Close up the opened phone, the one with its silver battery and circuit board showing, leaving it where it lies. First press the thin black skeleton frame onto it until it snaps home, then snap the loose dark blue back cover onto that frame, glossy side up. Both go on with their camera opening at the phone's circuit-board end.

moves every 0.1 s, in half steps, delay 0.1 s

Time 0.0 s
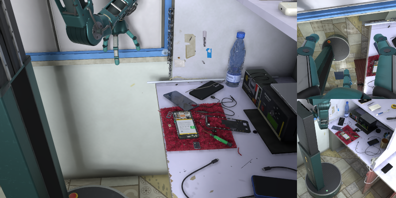C532 R467609518505600504583498444148t500416653i573542653m427542653e451560447

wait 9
R503500498500498500500
R521502485501492502500t500506500i495497500m505497500
R543506471499484503500t500512500i490494500m510494500
R569512455497474502500t500511500i490494500m510494500
R585516447494468499500t500509500i491495500m509495500
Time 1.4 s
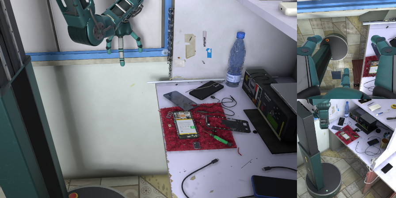C532 R473610514504600505588499452134t500425653i565537653m435537653e453560446

R589522447489466493500t500506500i491495500m509495500
R585526452485466488500t500505500i491495500m509495500
R578528459479470485500t500505500i491495500m509495500
R574528464475474483500t500507500i491495500m509495500
R572528467474476481500t500508500i497498500m503498500
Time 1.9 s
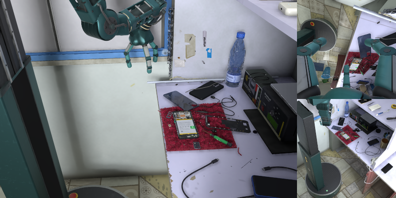C532 R496616501511599494597488480106t500435653i552530653m448530653e463557450

R570528468475476483500t500508500i496498500m504498500
R571528470473476484500t500508500i497498500m503498500
R571528470472478482500t500500499i494496500m506496500
R574526468474478481500t500512499i479488496m521488496
R575526465476476480500t500501500i500500499m500500499
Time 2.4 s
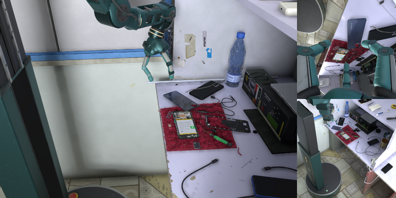C532 R515624492530592476595471506088t500445652i544525653m456525653e471550458

R579522460478474480500t500501500i505503500m495503500
R581520457480472479500
R585516452485472479500
R586514449489470479500
R586512444492468479500
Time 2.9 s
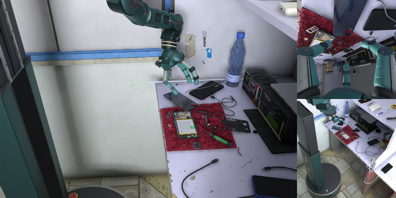C532 R535629482550581470586459532087t500448652i545526652m455526652e481542464

R582510442495470480500
R567508449495476484500
R548506463495482489500
R524504482499490494500
hold
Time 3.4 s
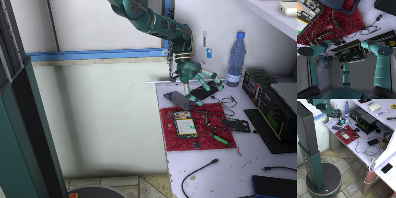C532 R554631469567571479569451553088t500448652i545526652m455526652e484544457

R500500500
hold
R500498500
hold
Re490518495
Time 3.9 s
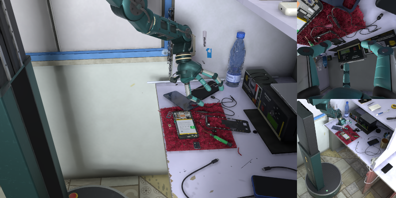C532 R555631468568571480568450554088t500448652i545526652m455526652e484544456

Re484532489
Re480540487
R500498500e482542486
Re482548486
Re483550487
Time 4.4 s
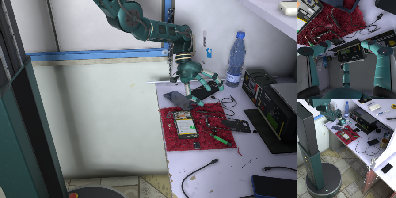C532 R555631468568571481568450554088t500448652i545526652m455526652e481552454

Re484552489
Re486552490
Re488552491
Re491550494
Re492548495
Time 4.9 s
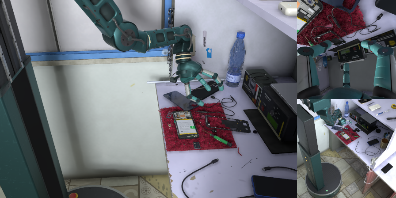C532 R555631468568571481568450554088t500448652i545526652m455526652e477566451

Re493546497
Re496546498
Re497542499
Re499538498
Re500532500
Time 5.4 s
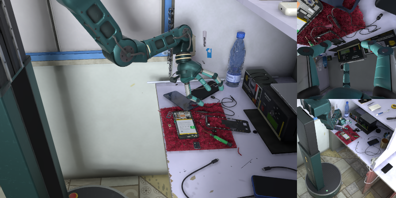C532 R555631468568571481568450554088t500448652i545526652m455526652e475578450

Re500526500
R500502500e500520500
Re500516500
hold
hold
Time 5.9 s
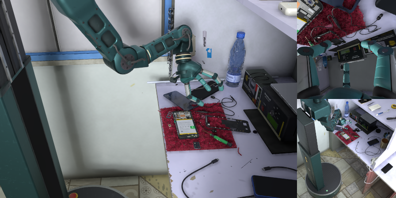C532 R555631468568571481568450554088t500448652i545526652m455526652e475585450

hold
hold
R516504488497494499500
R533506473494488499500
R549510458491480501500
R557516451489476505500
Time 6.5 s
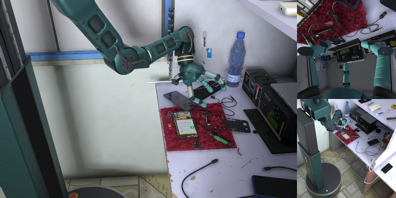C532 R557631467569570481566451557088t500448652i545526652m455526652e476585449

R558520450488476507500
R556520454489476512500
R552520458489476516500
R547522462490480518500
R535518469492484514500
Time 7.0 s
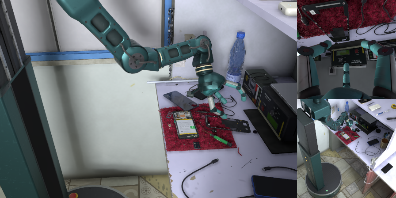C532 R573636454566575490554463576088t500448652i545526652m455526652e485581445

R523512481495488510500
R510506489
hold
hold
R500500500
